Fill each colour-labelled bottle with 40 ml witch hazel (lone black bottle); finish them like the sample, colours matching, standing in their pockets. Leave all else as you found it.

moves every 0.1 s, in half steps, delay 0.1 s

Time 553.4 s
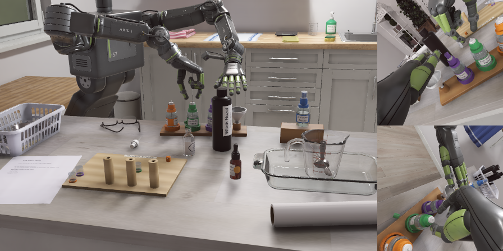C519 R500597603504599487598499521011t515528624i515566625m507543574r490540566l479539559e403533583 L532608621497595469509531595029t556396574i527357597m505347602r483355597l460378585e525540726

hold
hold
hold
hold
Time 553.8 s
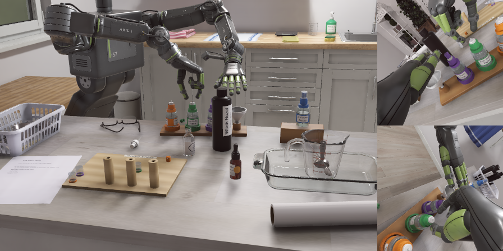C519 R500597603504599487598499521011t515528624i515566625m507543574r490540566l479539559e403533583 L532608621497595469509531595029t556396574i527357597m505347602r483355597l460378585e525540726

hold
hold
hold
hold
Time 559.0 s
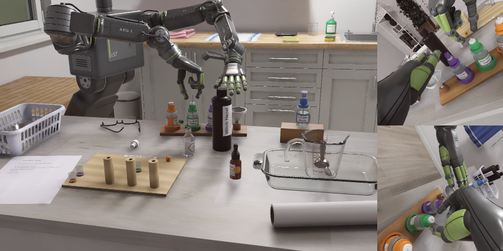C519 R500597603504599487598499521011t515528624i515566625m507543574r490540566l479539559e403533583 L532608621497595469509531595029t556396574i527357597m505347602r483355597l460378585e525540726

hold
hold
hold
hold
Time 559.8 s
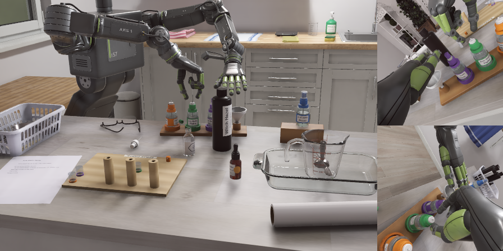C519 R500597603504599487598499521011t515528624i515566625m507543574r490540566l479539559e403533583 L532608621497595469509531595029t556396574i527357597m505347602r483355597l460378585e525540726

hold
hold
hold
hold
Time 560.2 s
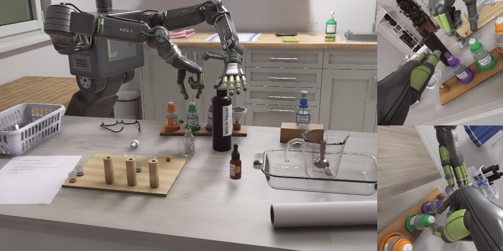C519 R500597603504599487598499521011t515528624i515566625m507543574r490540566l479539559e403533583 L532608621497595469509531595029t556396574i527357597m505347602r483355597l460378585e525540726

hold
hold
hold
hold
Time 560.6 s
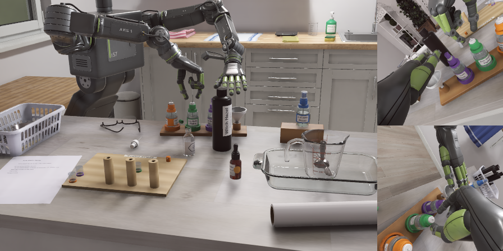C519 R500597603504599487598499521011t515528624i515566625m507543574r490540566l479539559e403533583 L532608621497595469509531595029t556396574i527357597m505347602r483355597l460378585e525540726

hold
hold
hold
hold
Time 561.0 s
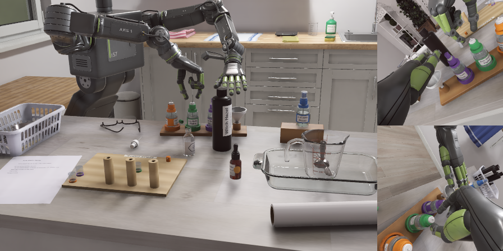C519 R500597603504599487598499521011t515528624i515566625m507543574r490540566l479539559e403533583 L532608621497595469509531595029t556396574i527357597m505347602r483355597l460378585e525540726

hold
hold
hold
hold
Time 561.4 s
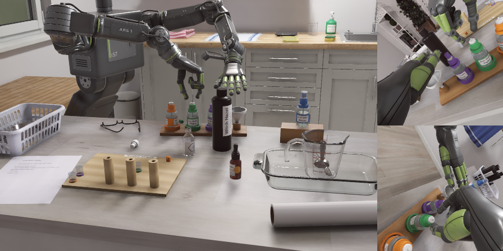C519 R500597603504599487598499521011t515528624i515566625m507543574r490540566l479539559e403533583 L532608621497595469509531595029t556396574i527357597m505347602r483355597l460378585e525540726

hold
hold
hold
hold
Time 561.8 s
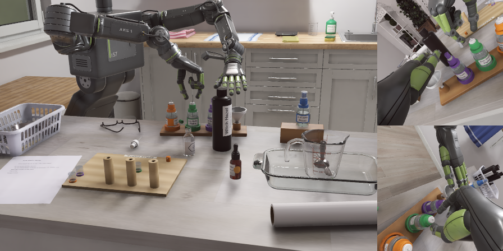C519 R500597603504599487598499521011t515528624i515566625m507543574r490540566l479539559e403533583 L532608621497595469509531595029t556396574i527357597m505347602r483355597l460378585e525540726

hold
hold
hold
hold
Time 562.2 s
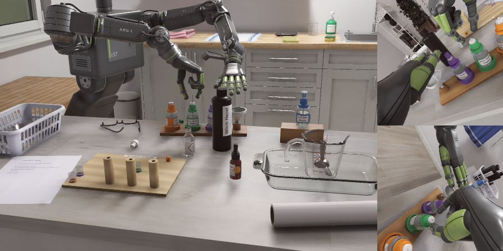C519 R500597603504599487598499521011t515528624i515566625m507543574r490540566l479539559e403533583 L532608621497595469509531595029t556396574i527357597m505347602r483355597l460378585e525540726

hold
hold
hold
hold
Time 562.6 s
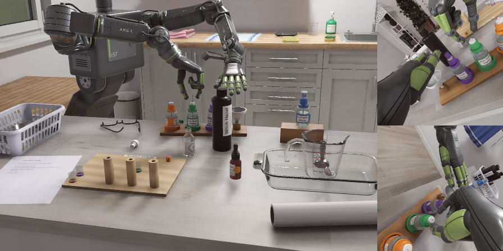C519 R500597603504599487598499521011t515528624i515566625m507543574r490540566l479539559e403533583 L532608621497595469509531595029t556396574i527357597m505347602r483355597l460378585e525540726

hold
hold
hold
hold
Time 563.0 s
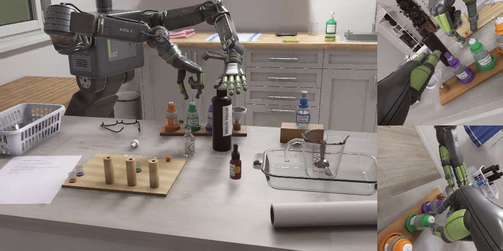C519 R500597603504599487598499521011t515528624i515566625m507543574r490540566l479539559e403533583 L532608621497595469509531595029t556396574i527357597m505347602r483355597l460378585e525540726

hold
hold
hold
hold
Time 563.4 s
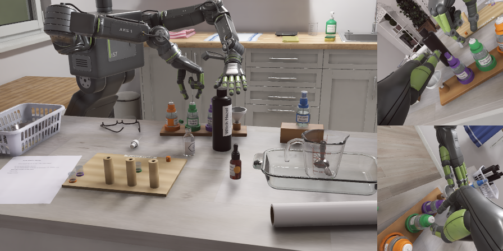C519 R500597603504599487598499521011t515528624i515566625m507543574r490540566l479539559e403533583 L532608621497595469509531595029t556396574i527357597m505347602r483355597l460378585e525540726

hold
hold
hold
hold
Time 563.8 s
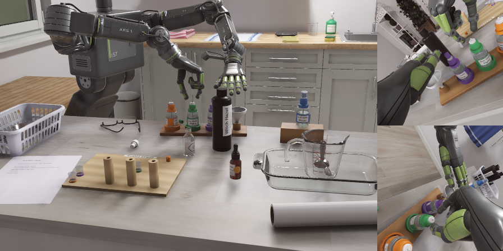C519 R500597603504599487598499521011t515528624i515566625m507543574r490540566l479539559e403533583 L532608621497595469509531595029t556396574i527357597m505347602r483355597l460378585e525540726

hold
hold
hold
hold
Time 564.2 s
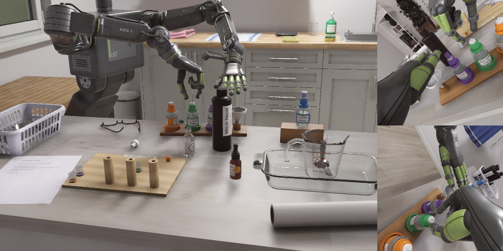C519 R500597603504599487598499521011t515528624i515566625m507543574r490540566l479539559e403533583 L532608621497595469509531595029t556396574i527357597m505347602r483355597l460378585e525540726

hold
hold
hold
hold
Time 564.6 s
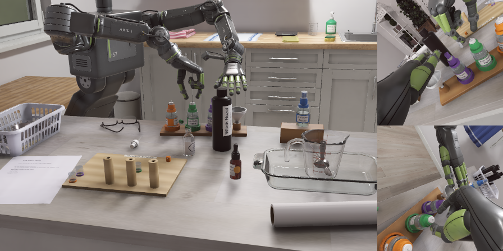C519 R500597603504599487598499521011t515528624i515566625m507543574r490540566l479539559e403533583 L532608621497595469509531595029t556396574i527357597m505347602r483355597l460378585e525540726

hold
hold
hold
hold
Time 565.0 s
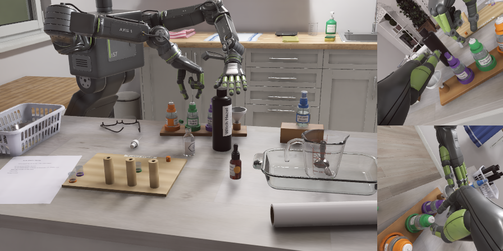C519 R500597603504599487598499521011t515528624i515566625m507543574r490540566l479539559e403533583 L532608621497595469509531595029t556396574i527357597m505347602r483355597l460378585e525540726

hold
hold
hold
hold
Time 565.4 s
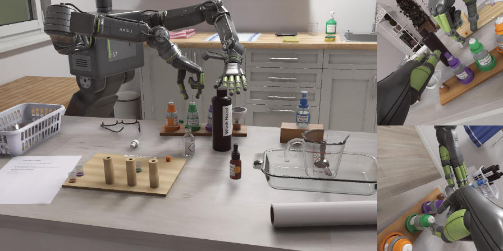C519 R500597603504599487598499521011t515528624i515566625m507543574r490540566l479539559e403533583 L532608621497595469509531595029t556396574i527357597m505347602r483355597l460378585e525540726

hold
hold
hold
hold
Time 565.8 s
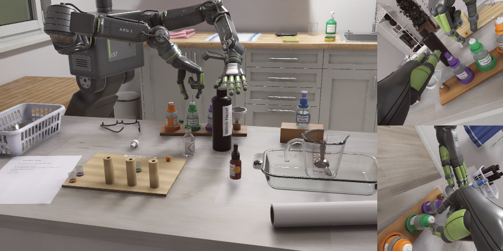C519 R500597603504599487598499521011t515528624i515566625m507543574r490540566l479539559e403533583 L532608621497595469509531595029t556396574i527357597m505347602r483355597l460378585e525540726

hold
hold
hold
hold
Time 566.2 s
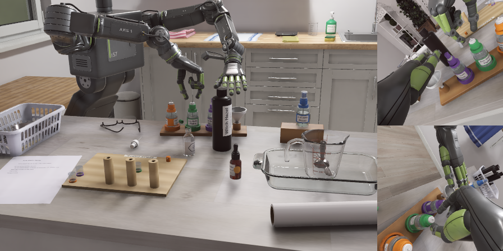C519 R500597603504599487598499521011t515528624i515566625m507543574r490540566l479539559e403533583 L532608621497595469509531595029t556396574i527357597m505347602r483355597l460378585e525540726

hold
hold
hold
hold
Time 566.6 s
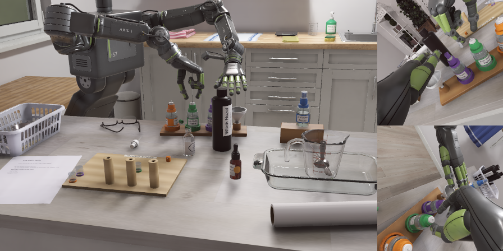C519 R500597603504599487598499521011t515528624i515566625m507543574r490540566l479539559e403533583 L532608621497595469509531595029t556396574i527357597m505347602r483355597l460378585e525540726

hold
hold
hold
hold
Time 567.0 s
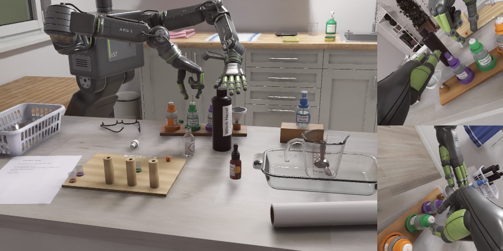C519 R500597603504599487598499521011t515528624i515566625m507543574r490540566l479539559e403533583 L532608621497595469509531595029t556396574i527357597m505347602r483355597l460378585e525540726

hold
hold
hold
hold
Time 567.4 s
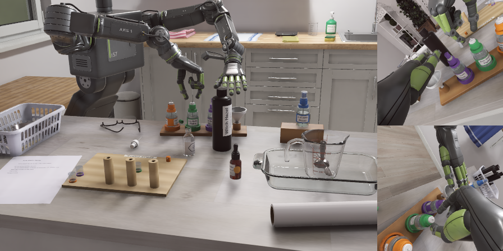C519 R500597603504599487598499521011t515528624i515566625m507543574r490540566l479539559e403533583 L532608621497595469509531595029t556396574i527357597m505347602r483355597l460378585e525540726

hold
hold
hold
hold
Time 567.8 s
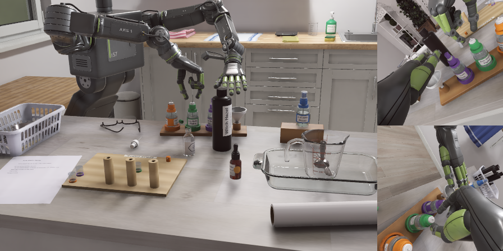C519 R500597603504599487598499521011t515528624i515566625m507543574r490540566l479539559e403533583 L532608621497595469509531595029t556396574i527357597m505347602r483355597l460378585e525540726

hold
hold
hold
hold
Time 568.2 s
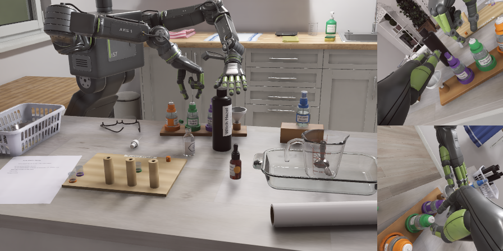C519 R500597603504599487598499521011t515528624i515566625m507543574r490540566l479539559e403533583 L532608621497595469509531595029t556396574i527357597m505347602r483355597l460378585e525540726

hold
hold
hold
hold
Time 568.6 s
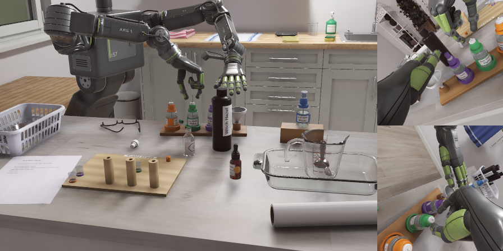C519 R500597603504599487598499521011t515528624i515566625m507543574r490540566l479539559e403533583 L532608621497595469509531595029t556396574i527357597m505347602r483355597l460378585e525540726

hold
hold
hold
hold
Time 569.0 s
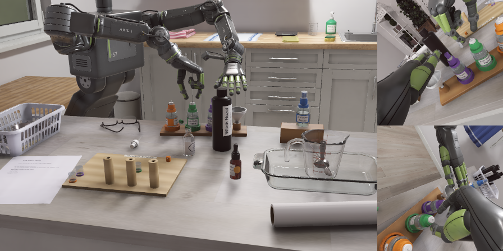C519 R500597603504599487598499521011t515528624i515566625m507543574r490540566l479539559e403533583 L532608621497595469509531595029t556396574i527357597m505347602r483355597l460378585e525540726

hold
hold
hold
hold
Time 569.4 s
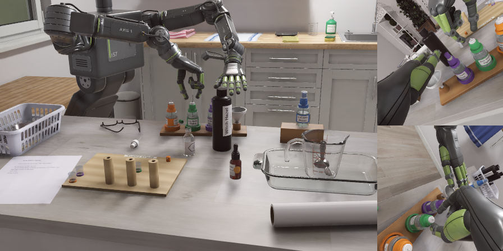C519 R500597603504599487598499521011t515528624i515566625m507543574r490540566l479539559e403533583 L532608621497595469509531595029t556396574i527357597m505347602r483355597l460378585e525540726

hold
hold
hold
hold
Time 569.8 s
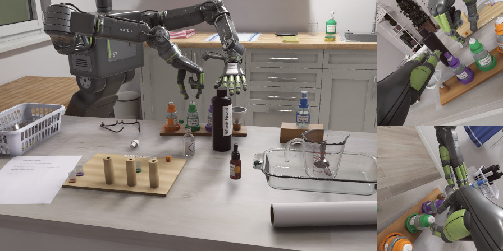C519 R500597603504599487598499521011t515528624i515566625m507543574r490540566l479539559e403533583 L532608621497595469509531595029t556396574i527357597m505347602r483355597l460378585e525540726

hold
hold
hold
hold
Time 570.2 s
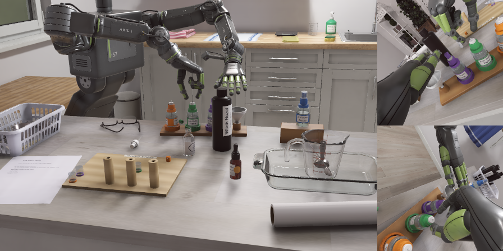C519 R500597603504599487598499521011t515528624i515566625m507543574r490540566l479539559e403533583 L532608621497595469509531595029t556396574i527357597m505347602r483355597l460378585e525540726

hold
hold
hold
hold
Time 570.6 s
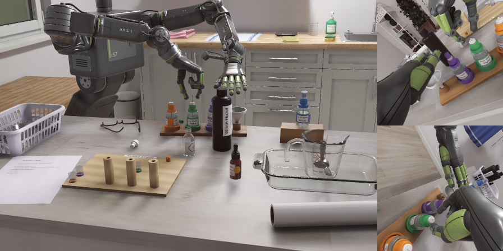C519 R500597603504599487598499521011t515528624i515566625m507543574r490540566l479539559e403533583 L532608621497595469509531595029t556396574i527357597m505347602r483355597l460378585e525540726

hold
hold
hold
hold
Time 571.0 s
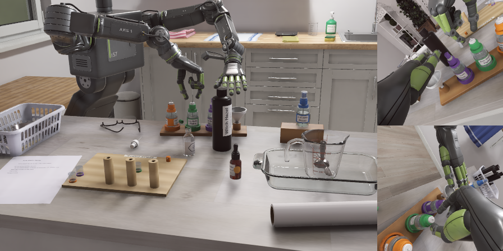C519 R500597603504599487598499521011t515528624i515566625m507543574r490540566l479539559e403533583 L532608621497595469509531595029t556396574i527357597m505347602r483355597l460378585e525540726

hold
hold
hold
hold
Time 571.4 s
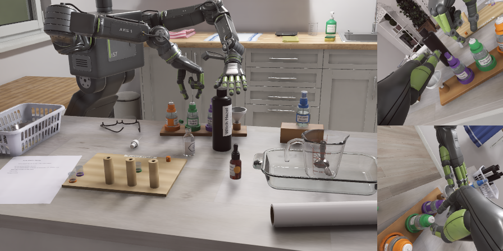C519 R500597603504599487598499521011t515528624i515566625m507543574r490540566l479539559e403533583 L532608621497595469509531595029t556396574i527357597m505347602r483355597l460378585e525540726

hold
hold
hold
hold
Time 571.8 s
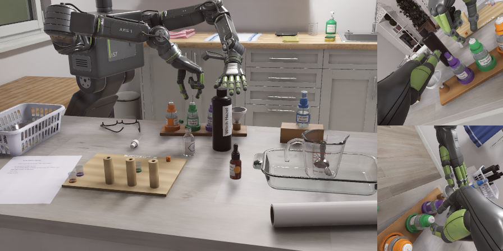C519 R500597603504599487598499521011t515528624i515566625m507543574r490540566l479539559e403533583 L532608621497595469509531595029t556396574i527357597m505347602r483355597l460378585e525540726

hold
hold
hold
hold
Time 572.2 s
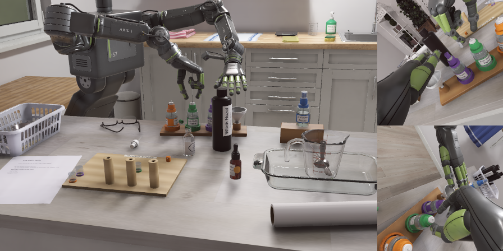C519 R500597603504599487598499521011t515528624i515566625m507543574r490540566l479539559e403533583 L532608621497595469509531595029t556396574i527357597m505347602r483355597l460378585e525540726

hold
hold
hold
hold
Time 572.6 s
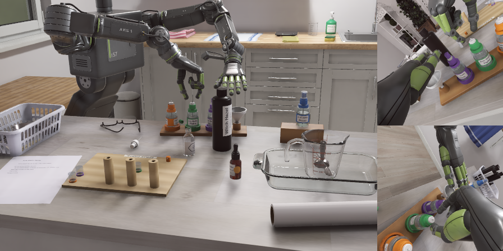C519 R500597603504599487598499521011t515528624i515566625m507543574r490540566l479539559e403533583 L532608621497595469509531595029t556396574i527357597m505347602r483355597l460378585e525540726

hold
hold
hold
hold
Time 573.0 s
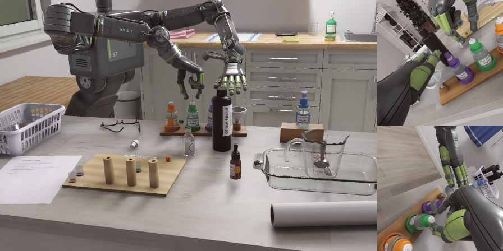C519 R500597603504599487598499521011t515528624i515566625m507543574r490540566l479539559e403533583 L532608621497595469509531595029t556396574i527357597m505347602r483355597l460378585e525540726

hold
hold
hold
hold
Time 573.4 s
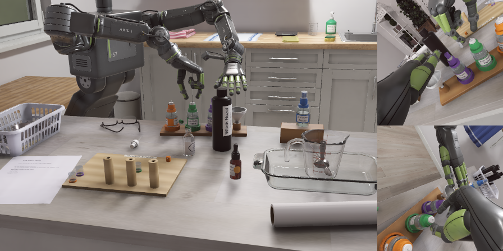C519 R500597603504599487598499521011t515528624i515566625m507543574r490540566l479539559e403533583 L532608621497595469509531595029t556396574i527357597m505347602r483355597l460378585e525540726

hold
hold
hold
hold
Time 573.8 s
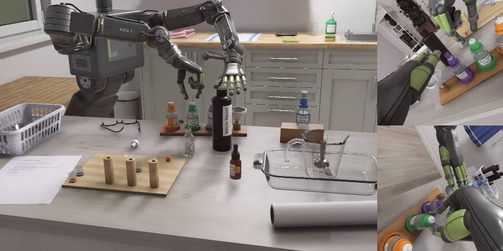C519 R500597603504599487598499521011t515528624i515566625m507543574r490540566l479539559e403533583 L532608621497595469509531595029t556396574i527357597m505347602r483355597l460378585e525540726

hold
hold
hold
hold
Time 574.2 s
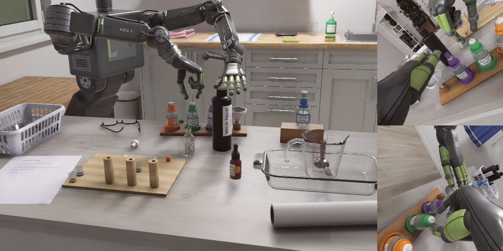C519 R500597603504599487598499521011t515528624i515566625m507543574r490540566l479539559e403533583 L532608621497595469509531595029t556396574i527357597m505347602r483355597l460378585e525540726

hold
hold
hold
hold
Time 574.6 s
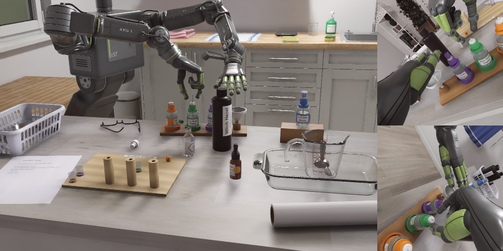C519 R500597603504599487598499521011t515528624i515566625m507543574r490540566l479539559e403533583 L532608621497595469509531595029t556396574i527357597m505347602r483355597l460378585e525540726

hold
hold
hold
Rt500499500i500501500
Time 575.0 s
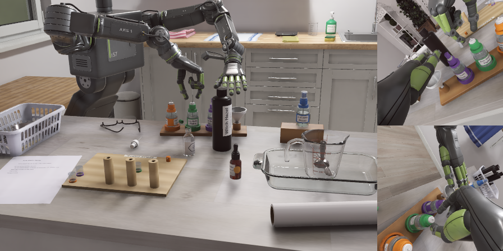C519 R500597603504599487598499521011t515528624i515566625m507543574r490540566l479539559e403533583 L532608621497595469509531595029t556396574i527357597m505347602r483355597l460378585e525540726

R498496502500498500500
R498486502
R498474502
R495474511
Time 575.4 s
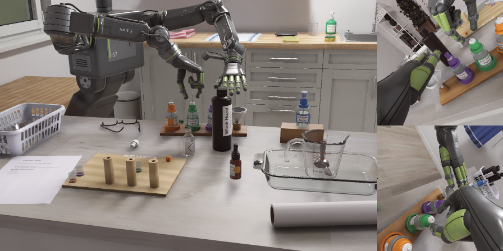C519 R500596603503599487597500522013t515527624i515566625m507543574r490540566l479539559e403533583 L532608621497595469509531595029t556396574i527357597m505347602r483355597l460378585e525540726

R491484521
R488504530498500498500
R488520532494498497500
R488526530483492494500e506494503
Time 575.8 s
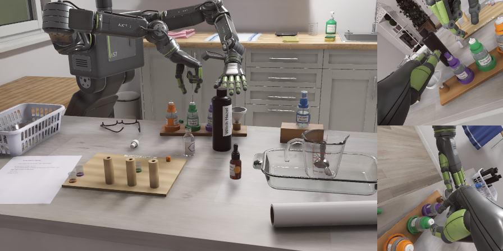C519 R498593606504599486597499522013t515527624i515567625m507543574r490540566l479539559e402531584 L532608621497595469509531595029t556396574i527357597m505347602r483355597l460378585e525540726

R486528532474486489500e511494505
R483536540464482484500
R480546547458478483500
R476554553453476482500
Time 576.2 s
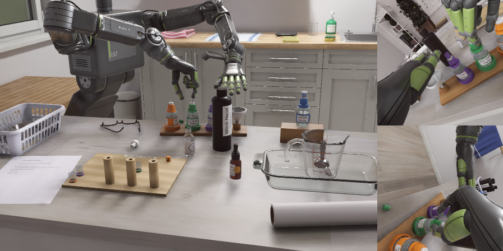C519 R496600612513594469595497531013t515527624i515567625m507543574r490540566l479539559e404531584 L532608621497595469509531595029t556396574i527357597m505347602r483355597l460378585e525540725

R477558557453476480500
R477558557457478479500
R478556553462480483500
R483542540472486487500e548548512
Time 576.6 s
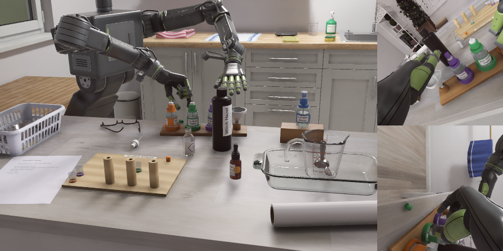C519 R491613623532576443588499548013t515527624i515567625m507543574r490540566l479539559e413543584 L532608621497595469509531595029t556396574i527357597m505347602r483355597l460378585e525540725

R489524526483492490500e534528512
R496510513491496495500e517512506
Re504506501
hold
